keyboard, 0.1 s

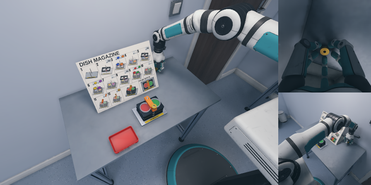R 125 667 760, 0 100 0, 4 0 -100, 40, tips 0 -28 146, 26 -8 147, 16 23 146, -16 23 146, -26 -8 147. Base. Camera 687, 0 78 62, 100 0 0

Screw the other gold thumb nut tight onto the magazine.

> f1
